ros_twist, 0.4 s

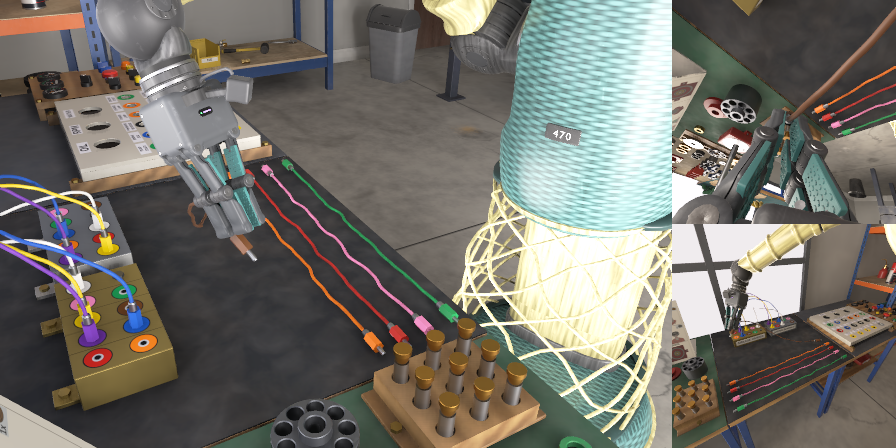R 818 -133 199, -5 47 -88, -99 -12 -1, 8. Base. Camera 1183 324 531, -66 -56 -51, -65 76 0

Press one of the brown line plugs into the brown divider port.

twist: {linear: {x: 0.059, y: -0.077, z: 0.053}, angular: {x: -0.49, y: -0.12, z: 0.51}}
gripper: {position: 0.000}
cmd_vel: {linear: {x: 0.000, y: 0.000}, angular: {z: 0.000}}
